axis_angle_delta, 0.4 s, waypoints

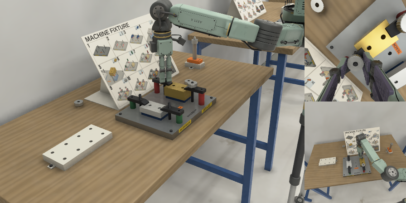R 558 507 103, 0 1 -100, -77 64 0, 34. Base. Camera -125 1436 581, 56 -69 -45, -80 -60 -6

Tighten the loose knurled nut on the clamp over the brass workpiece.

position: 0.0 -0.1 0.0; gripper: 4.9
base: 0.0 0.0 0.0
